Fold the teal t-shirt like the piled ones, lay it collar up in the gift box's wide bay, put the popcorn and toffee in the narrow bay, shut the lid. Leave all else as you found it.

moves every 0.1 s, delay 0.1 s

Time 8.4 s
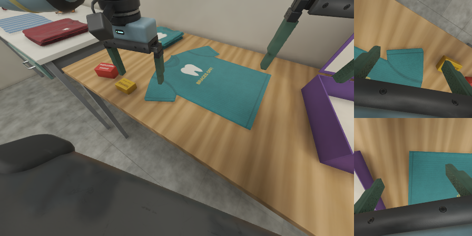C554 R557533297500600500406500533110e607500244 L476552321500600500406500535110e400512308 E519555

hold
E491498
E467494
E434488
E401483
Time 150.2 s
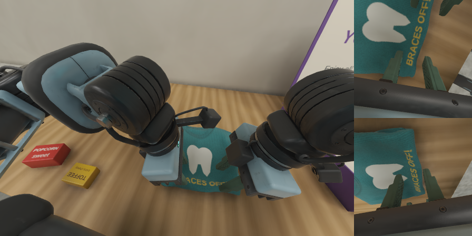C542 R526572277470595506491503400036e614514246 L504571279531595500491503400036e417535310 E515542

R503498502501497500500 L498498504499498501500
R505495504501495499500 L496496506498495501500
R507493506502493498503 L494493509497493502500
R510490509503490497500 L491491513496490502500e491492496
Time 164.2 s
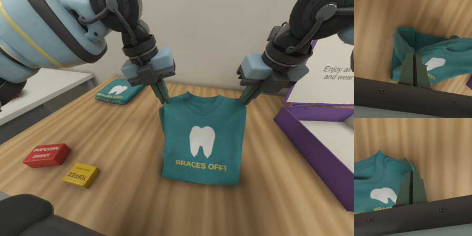C542 R550546322497593537600504498003e608512251 L494546321533594510594467496003e403523304 E515542

R504467506513494499500 L504467494500495487500
R505469507513495500500 L505469494499495488500
R505470507512494499500 L506470494497495488500
R505471507511493498500 L507471493496495489500
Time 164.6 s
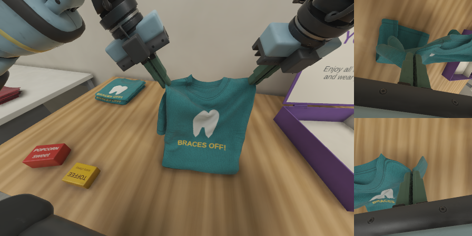C542 R553532325494584554600503507003e611509247 L496532319549586512586450504003e400521302 E515542

R505472508510493498500e504502497 L508472493494495489500e498493497
R506473509510494498500e503502498 L510474493493495489500
R507475509510494498500e503500497 L511474494492495489500
R507474509510493497500 L512474493492495489500
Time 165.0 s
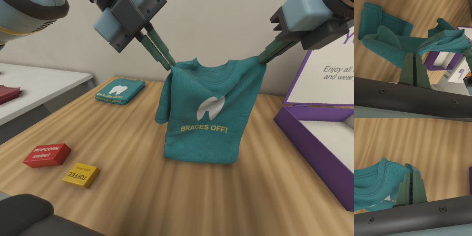C542 R555520328491575565598497517003e612509245 L499520315562578509577438516003e400518301 E515542

R508475510510493497500 L513475493492495488500
R508475510510493498500 L514476493493495488500
R508477509509493498500 L515476493493495489500
R509477508509494497500 L515477493492496489500
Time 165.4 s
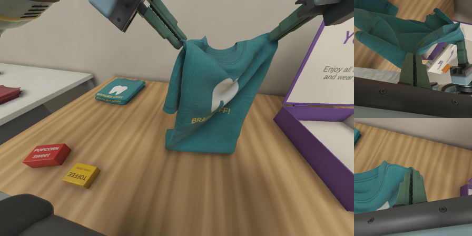C542 R559509332486565574596490527003e614509244 L505509312574567505563428529003e402517301 E515542

R509477508510494497500 L516477492492496489500
R509477507509493497500 L516478493491496490500
R510478507509494498500 L517478492490497492500
R509478507509494498500 L518478492489498492500
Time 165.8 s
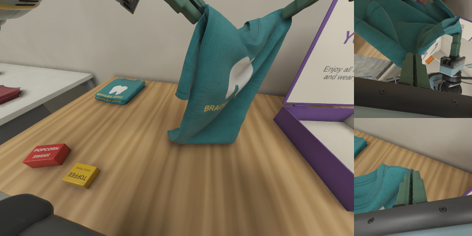C542 R563499335481556581592481534003e615510242 L512499309583556501550425543003e406515302 E515542

R509478506508494497500 L519478492488498492500
R510478506508494497500 L519479492488498493500
R511479506508494497500 L521479491488498493500
R512480506508495497500 L523479491488498492500
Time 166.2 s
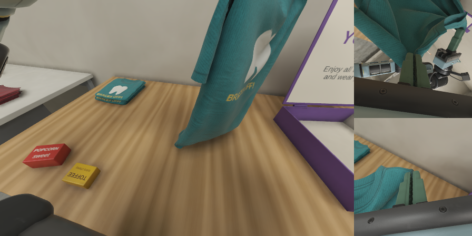C542 R567489338476546585588473539003e616510242 L521490305588547494541429557003e412512303 E515542

R512481505508495497500 L524481491488498492500
R512481504508494497500e502499497 L524481491488499493500
R513483502508494497500 L525482490487499493500
R514484501508495497500 L527484489487499493500
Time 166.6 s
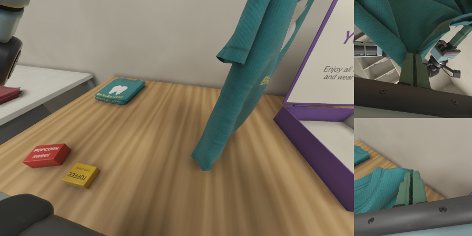C542 R573481340471538588583464543003e617510241 L531481301592536489533438571003e420510304 E515542

R515486501506495497500 L529486489488499495500
R515487500504495497500 L530487489488500496500
R515489500503495498500 L529489490489501497500
R514490500503496498500 L527491490490502498500
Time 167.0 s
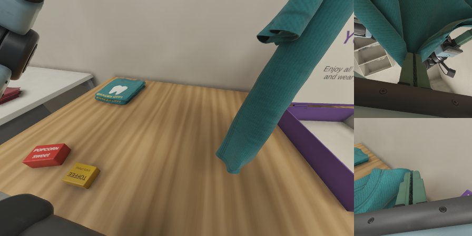C542 R579475340466532588578457546003e617511241 L544475296595527483529450581003e431507304 E515542

R513493499503497498500 L524492491491501498500
R512494499502497499500 L521493492492500498500
R510495499501497499500 L517495493494500498500
R506496499501498499500 L514497495496501499500
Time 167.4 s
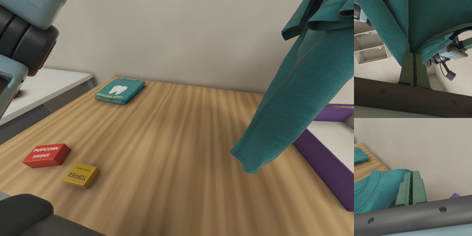C542 R585472340461530587574454548003e617511241 L554472291595523479529460587003e439505303 E515542

R504497499501499499500 L509498497497501499500
R503498500 L505498498
L502499500499500500500
R500500500
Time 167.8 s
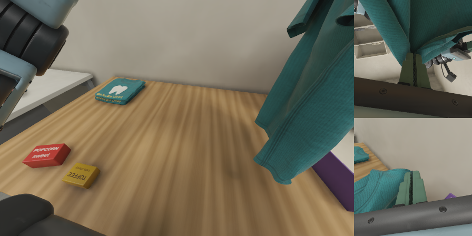C542 R587471340460529587573453549003e617511241 L557471290595521477530463588003e442505303 E515542

hold
hold
hold
E495497
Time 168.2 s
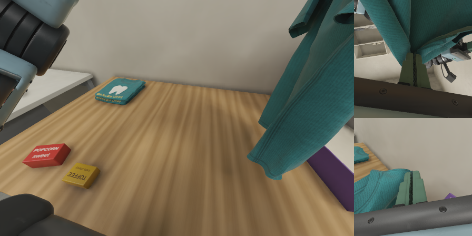C542 R587471339461529587573453549003e617511241 L558471290595521477530463588003e442505303 E515542

E473486
E443470
E416457
E407452
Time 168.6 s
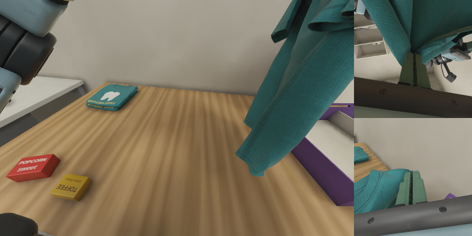C537 R570473350449529581565453559003e614513256 L548473297597521490517463591003e432507293 E507538

E421460
E452475
hold
hold
